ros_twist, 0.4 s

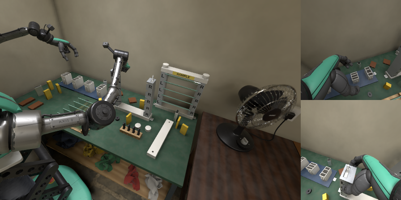R 645 11 284, -14 46 -88, 96 28 0, 61, tips 16 8 125, 24 84 126, 6 84 126, -10 43 57, -22 41 51. L 518 300 318, 15 -42 -89, -94 -34 0, 65, tips 15 -6 124, 24 -86 125, 6 -87 125, -10 -41 66, -22 -39 59. Base. Camera 121 -642 721, 65 45 -62, 63 -77 10

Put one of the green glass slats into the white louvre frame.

right_twist: {linear: {x: 0.005, y: -0.020, z: 0.037}, angular: {x: 0.00, y: 0.00, z: 0.00}}
right_gripper: {position: 0.066}
right_thumb: {thumb_x: -0.001, thumb_y: 0.004, thumb_z: 0.000}
right_index: {index_x: 0.000, index_y: 0.000, index_z: 0.000}
right_middle: {middle_x: 0.000, middle_y: 0.000, middle_z: 0.000}
right_ring: {ring_x: 0.000, ring_y: -0.004, ring_z: 0.009}
right_little: {little_x: 0.001, little_y: -0.002, little_z: 0.012}
left_twist: {linear: {x: 0.000, y: 0.000, z: 0.000}, angular: {x: 0.00, y: 0.00, z: 0.00}}
left_gripper: {position: 0.066}
left_thumb: {thumb_x: 0.000, thumb_y: 0.000, thumb_z: 0.000}
left_index: {index_x: 0.000, index_y: 0.000, index_z: 0.000}
left_middle: {middle_x: 0.000, middle_y: 0.000, middle_z: 0.000}
left_ring: {ring_x: 0.000, ring_y: 0.000, ring_z: 0.000}
left_little: {little_x: 0.000, little_y: 0.000, little_z: 0.000}
cmd_vel: {linear: {x: 0.000, y: 0.000}, angular: {z: 0.000}}
